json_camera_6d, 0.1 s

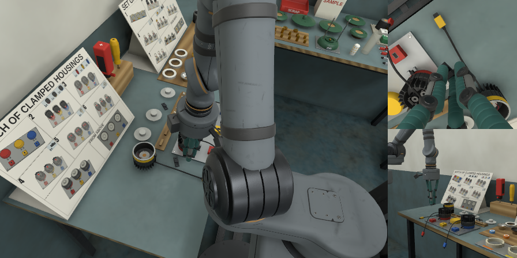R -13 73 741, -12 62 77, -10 77 -63, 12. Base. Camera 1521, 10 -62 -78
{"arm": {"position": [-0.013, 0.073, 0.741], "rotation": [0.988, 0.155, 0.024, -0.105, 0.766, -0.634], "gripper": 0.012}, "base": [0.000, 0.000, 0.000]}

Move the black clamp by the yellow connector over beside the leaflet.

{"arm": {"position": [-0.019, 0.043, 0.750], "rotation": [0.990, 0.033, 0.137, 0.060, 0.781, -0.621], "gripper": 0.008}, "base": [0.000, 0.000, 0.000]}
